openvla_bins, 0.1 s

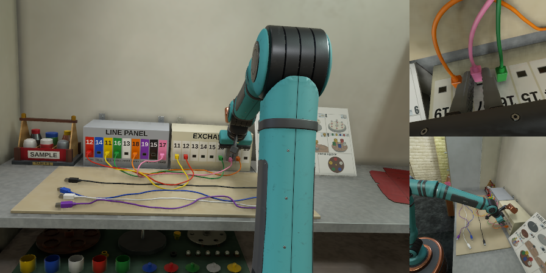R 96 77 1294, -11 69 72, -99 -4 -12, 14. Camera 381, 6 -98 -19

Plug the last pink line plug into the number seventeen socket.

127 127 130 128 128 128 0
